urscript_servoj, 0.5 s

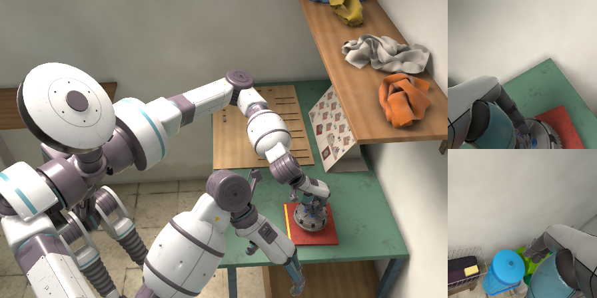R joints 109 14 -58 105 52 -114 70, 686 100 458, 0 1 -100, 100 0 0, 119, tips 21 -14 152, 30 130 154, 6 130 155. L joints 12 80 1 124 39 -83 88, 556 550 127, 0 0 -100, -63 -78 0, 0, tips 21 -46 153, 27 -69 154, 9 -56 79. Torso joints 472. Base. Camera 959 -336 1351, -50 52 -69, 75 66 -4
servoj([1.8941, 0.2504, -1.0141, 1.8282, 0.9035, -1.9849, 1.2251]) # right
rq_move(0) # right
set_thumb([0.021, -0.014, 0.152]) # right
set_index([0.030, 0.130, 0.154]) # right
set_middle([0.006, 0.130, 0.155]) # right
servoj([0.2038, 1.4037, 0.0107, 2.1571, 0.6754, -1.4536, 1.5363]) # left
rq_move(255) # left
set_thumb([0.021, -0.046, 0.153]) # left
set_index([0.027, -0.069, 0.154]) # left
set_middle([0.009, -0.056, 0.079]) # left
set_torso([0.472])
set_base([0.000, 0.000, 0.0000])

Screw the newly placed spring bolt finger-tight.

servoj([0.0181, 1.3946, 0.1972, 2.1615, 0.6819, -1.3526, 1.4023]) # left
set_thumb([0.030, -0.077, 0.140]) # left
set_index([0.029, -0.043, 0.142]) # left
set_middle([0.009, -0.056, 0.078]) # left
set_base([0.000, 0.000, -0.0001])
